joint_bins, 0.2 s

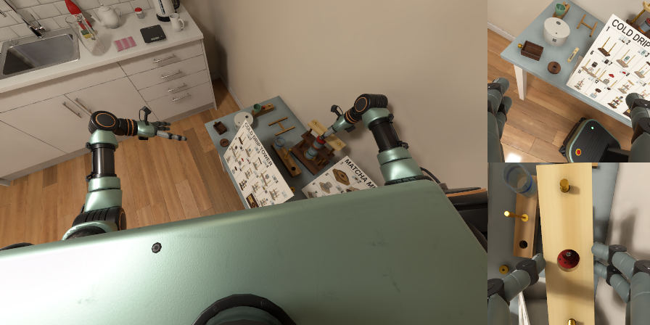R joints 9 43 83 49 -83 58, 499 -478 246, 20 11 -97, 46 -89 0, 48, tips 0 -33 145, 12 32 146, -12 32 146. L joints 20 21 83 66 -86 46, 573 216 315, 26 -70 -67, -75 -58 31, 126, tips 0 75 145, 12 -74 147, -12 -74 147. Torso joints 931. Base. Camera 111 -10 891, 42 -7 -90, -16 -99 0

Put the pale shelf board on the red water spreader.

122 133 133 133 131 130 66 128 128 128 128 128 128 128 128 128 127 129 130 128 128 129 255 128 128 128 128 128 128 128 128 128 128 128 128 128
